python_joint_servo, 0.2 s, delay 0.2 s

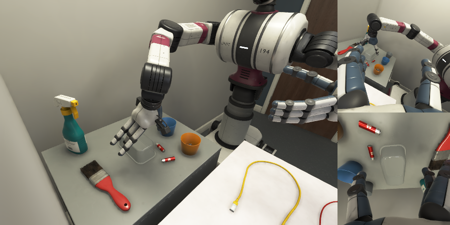R joints 101 0 70 48 95 88 -133, 667 -69 101, 0 -26 -97, 100 1 0, 126, tips 0 -76 145, 23 103 129, 0 74 147, -23 103 129. L joints 146 85 34 114 1 -51 17, 474 238 331, 20 -98 -9, -89 -22 41, 126, tips 0 76 145, 23 -74 147, 0 -74 147, -23 -74 147. Torso joints 183. Camera 944 308 480, -62 -59 -52, -71 70 6
right.servo_j([1.755, -0.002, 1.228, 0.837, 1.659, 1.539, -2.325])
right.gripper.move(0.126)
right.move_thumb(0.000, -0.076, 0.145)
right.move_index(0.023, 0.103, 0.129)
right.move_middle(0.000, 0.074, 0.147)
right.move_ring(-0.023, 0.103, 0.129)
left.servo_j([2.556, 1.487, 0.587, 1.994, 0.011, -0.892, 0.296])
left.gripper.move(0.126)
left.move_thumb(0.000, 0.076, 0.145)
left.move_index(0.023, -0.074, 0.147)
left.move_middle(0.000, -0.074, 0.147)
left.move_ring(-0.023, -0.074, 0.147)
torso.move(0.183)

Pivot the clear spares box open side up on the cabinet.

right.servo_j([1.715, 0.001, 1.207, 0.842, 1.636, 1.497, -2.322])
right.gripper.move(0.106)
right.move_thumb(0.000, -0.062, 0.145)
right.move_middle(0.000, 0.059, 0.147)
